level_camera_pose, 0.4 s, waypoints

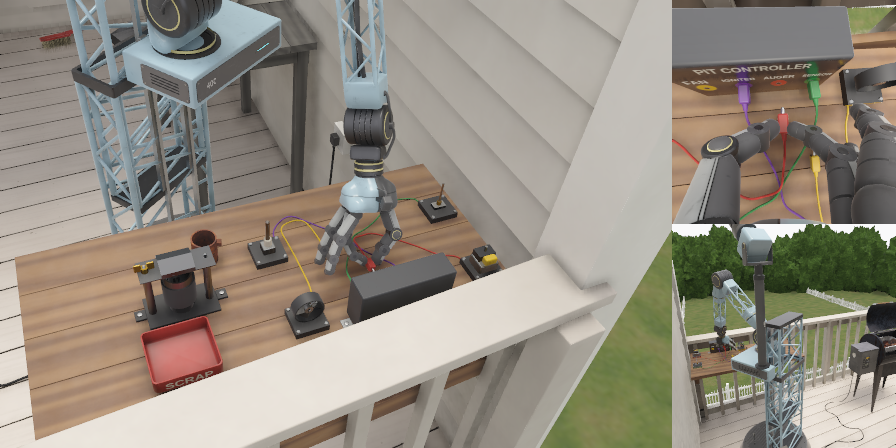R 139 1009 936, 8 88 -47, -97 -5 -26, 8, tips 0 -18 174, 30 95 176, 0 14 175, -30 99 175. Camera 1937, 5 70 71, 100 -7 0
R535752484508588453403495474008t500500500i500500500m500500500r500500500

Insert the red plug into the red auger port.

R535753484508588453404494474000t500513495i500495502m500482493r500491503
